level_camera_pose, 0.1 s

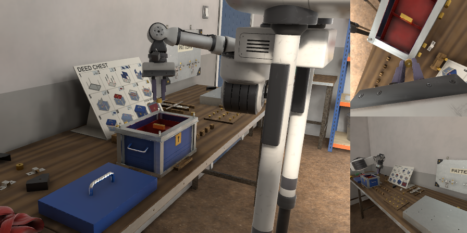R -51 267 1148, 5 97 -25, -98 0 -19, 19. Base. Camera 445, 1 28 96, 100 -2 0
R487567537505597475402500481019 B500500500

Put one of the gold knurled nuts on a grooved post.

R487568537505597475402500481000
